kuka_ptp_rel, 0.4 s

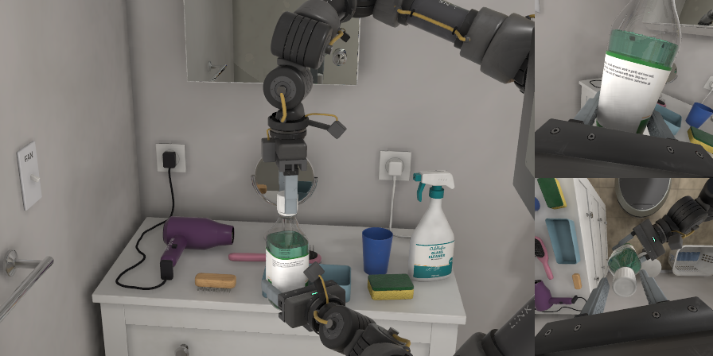R joints 113 24 -116 107 -68 16 157, 512 -183 337, 0 0 -100, -24 97 0, 54. L joints 33 5 -83 77 21 -4 35, 516 -186 171, 57 -82 -4, -82 -57 0, 67. Torso joints 920. Camera 412 950 800, 11 -93 -35, -99 -12 0

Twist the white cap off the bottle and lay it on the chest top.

R: PTP_REL {A1 -0.01, A2 -0.18, A3 0.05, A4 -0.16, A5 -0.06, A6 0.11, A7 0.03}
R: GRIP(46.6)
L: GRIP(64.6)
